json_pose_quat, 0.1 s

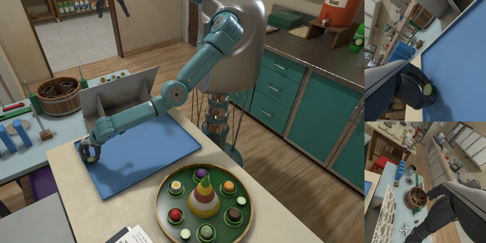R 504 35 478, 0 0 -100, 100 0 0, 96, tips 15 -12 123, 21 106 124, 4 106 125. L 606 455 25, 13 21 -97, -85 52 0, 28, tips 15 -27 124, 21 -69 125, 4 -70 125. Base. Camera 240 1146 813, -2 -76 -65, -100 3 0
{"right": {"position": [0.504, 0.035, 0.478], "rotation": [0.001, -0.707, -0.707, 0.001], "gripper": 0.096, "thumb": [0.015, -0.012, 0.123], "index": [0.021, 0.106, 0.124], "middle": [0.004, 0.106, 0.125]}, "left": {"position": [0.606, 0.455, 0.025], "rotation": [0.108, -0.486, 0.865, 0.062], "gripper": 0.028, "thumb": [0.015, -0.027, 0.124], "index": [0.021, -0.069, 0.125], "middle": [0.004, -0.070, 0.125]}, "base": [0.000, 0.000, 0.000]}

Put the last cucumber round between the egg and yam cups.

{"right": {"position": [0.504, 0.035, 0.479]}, "left": {"position": [0.589, 0.459, 0.049], "rotation": [0.107, -0.504, 0.854, 0.064], "gripper": 0.012, "thumb": [0.016, -0.035, 0.123], "index": [0.020, -0.062, 0.124], "middle": [0.004, -0.067, 0.125]}}
